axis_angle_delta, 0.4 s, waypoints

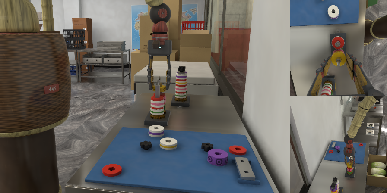R 429 357 144, 0 0 -100, -93 -37 0, 52. Base. Camera 935 -570 361, -51 82 -25, 85 53 0

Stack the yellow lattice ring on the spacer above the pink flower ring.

position: -0.1 0.0 -1.5; rotation: 0.97 0.14 -0.19 0.5; gripper: 4.3
base: 0.0 0.0 0.0
